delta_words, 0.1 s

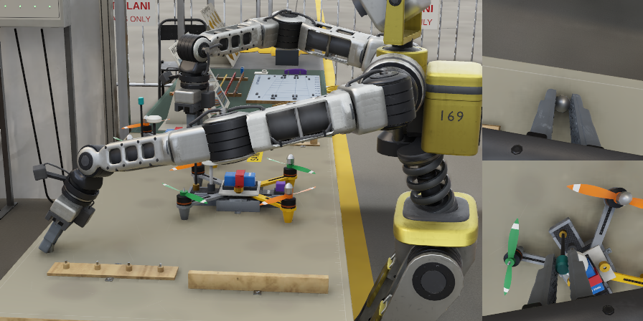R -106 463 1759, -1 100 0, 38 0 92, 14. L -384 602 1461, -53 85 8, 15 0 99, 18. Base. Camera 619, 0 28 96, 100 0 0

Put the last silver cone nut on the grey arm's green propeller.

R right 1 down 1 tipaway 0 open 16 L left 1 tipaway 0 close 18 B500500500
